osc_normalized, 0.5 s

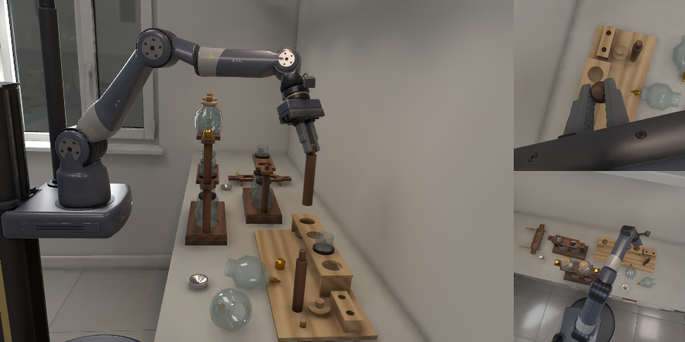R 677 -232 1193, 26 -45 -85, -87 -50 1, 15. Base. Camera 438 -1151 1399, 11 95 -28, 99 -10 5

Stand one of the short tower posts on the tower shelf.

[-0.056, 0.744, 0.021, 0.009, 0.002, -0.008, 0.84, 0.000, 0.000, 0.000]
